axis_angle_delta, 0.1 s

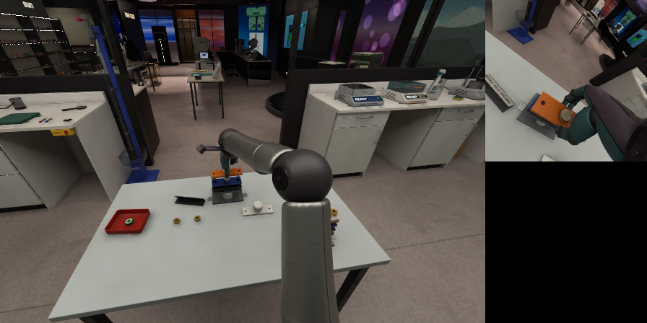R 710 21 173, -1 -1 -100, 99 -10 -1, 40, tips 15 19 124, 24 74 125, 6 75 125, -10 43 55, -22 41 51. Base. Camera 30 131 672, 81 -22 -54, -26 -97 0

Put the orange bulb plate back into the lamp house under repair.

position: 2.1 -0.3 -1.0; rotation: 0.77 -0.63 0.00 1.1; gripper: 2.5; thumb: 0.2 3.1 -0.9; index: -0.1 -1.6 -0.3; middle: 0.0 -1.6 -0.5; ring: 0.0 0.0 0.0; little: 0.0 0.0 0.0
base: 0.0 0.0 0.0
